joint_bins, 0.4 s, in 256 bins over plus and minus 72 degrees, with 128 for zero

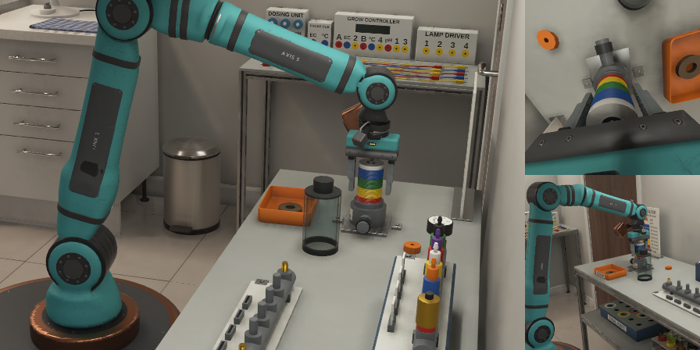R joints -18 8 102 0 70 -81, 687 203 91, 0 1 -100, -99 -15 0, 70. Camera 1161 -1556 767, -36 87 -34, 92 39 2

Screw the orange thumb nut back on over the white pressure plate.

128 126 121 128 137 128 162
